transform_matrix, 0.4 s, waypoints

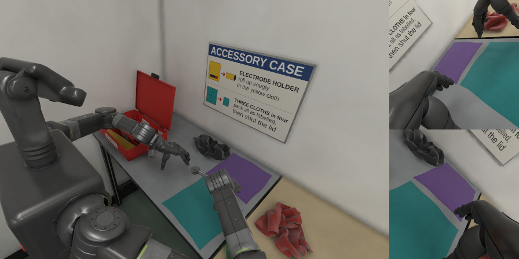R 451 -268 918, 0 0 -100, 99 12 0, 96, tips 15 -12 123, 21 104 125, 4 107 125, -12 107 122, -27 101 104. L 423 -20 943, 8 -5 -100, -85 53 -9, 96, tips 15 12 123, 21 -104 125, 4 -106 126, -13 -107 122, -28 -104 102. Base. Camera -5 -482 1559, 64 54 -55, 67 -74 5
right matrix: -0.115 0.993 0.003 0.451 0.993 0.115 0.002 -0.268 0.002 0.003 -1.000 0.918; gripper: 0.096; thumb: 0.015 -0.012 0.123; index: 0.021 0.104 0.125; middle: 0.004 0.107 0.125; ring: -0.012 0.107 0.122; little: -0.027 0.101 0.104
left matrix: -0.528 -0.845 0.078 0.423 -0.849 0.526 -0.050 -0.020 0.001 -0.093 -0.996 0.943; gripper: 0.096; thumb: 0.015 0.012 0.123; index: 0.021 -0.104 0.125; middle: 0.004 -0.106 0.126; ring: -0.013 -0.107 0.122; little: -0.028 -0.104 0.102
base: 0.000 0.000 0.000

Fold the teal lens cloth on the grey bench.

right matrix: -0.052 0.999 0.003 0.419 0.999 0.052 -0.002 -0.287 -0.003 0.003 -1.000 0.867; index: 0.021 0.106 0.124; little: -0.028 0.105 0.102
left matrix: -0.314 -0.949 0.007 0.436 -0.949 0.314 0.001 -0.086 -0.003 -0.006 -1.000 0.867; thumb: 0.015 0.011 0.123; index: 0.021 -0.106 0.124; middle: 0.004 -0.106 0.125; ring: -0.013 -0.106 0.122
